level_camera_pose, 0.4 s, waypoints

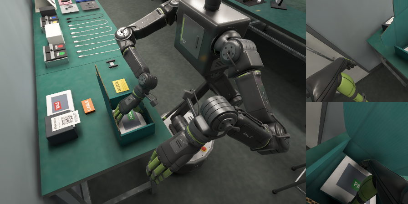R -103 707 517, -1 100 -1, -90 -1 -43, 96, tips 16 -21 118, 21 114 120, 4 113 122, -12 113 119, -28 104 102. L 51 515 223, 0 100 0, 91 0 41, 96, tips 15 12 123, 21 -106 124, 4 -106 125, -13 -107 122, -28 -104 102. Base. Camera 727, 1 75 67, 100 -1 0
R474677379499600499410499457096t500500500i500500500m500500500r500500500l500500500 L513629306500600500591500541096t500500500i500500500m500500500r500500500l500500500 B500500500

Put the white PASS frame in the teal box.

R478677381500600500410500457096t497523506i500483506m500491502r500491503
